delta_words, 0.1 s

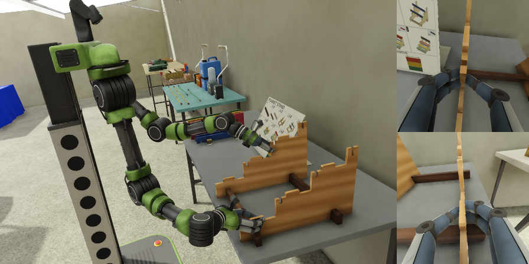R 127 619 760, 90 38 22, 24 0 -97, 3, tips 0 -10 144, 12 10 146, -12 9 146. L 253 516 1082, 75 63 20, 25 1 -97, 2, tips 0 10 144, 12 -10 146, -12 -9 146. Base. Camera 692, -4 35 94, 99 12 0

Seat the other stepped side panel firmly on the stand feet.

R left 1 up 1 near 3 tipaway 0 close 3t500527483i500477487m500478488 L right 2 away 2 tipaway 0 close 2t500474486i500524487m500523487 B500500500
